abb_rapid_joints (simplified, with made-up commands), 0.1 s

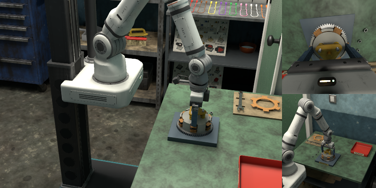R joints 22 30 122 0 28 -23, 465 -164 73, 0 0 -100, -1 100 0, 107. Torso joints 509. Base. Camera 555 -1464 890, -20 85 -49, 97 24 1
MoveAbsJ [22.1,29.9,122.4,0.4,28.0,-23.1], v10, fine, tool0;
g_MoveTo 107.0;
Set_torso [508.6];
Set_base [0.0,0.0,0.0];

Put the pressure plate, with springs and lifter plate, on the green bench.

MoveAbsJ [22.1,28.9,122.4,0.4,28.9,-23.0], v40, fine, tool0;
g_MoveTo 97.1;
Set_base [-0.2,0.0,0.0];
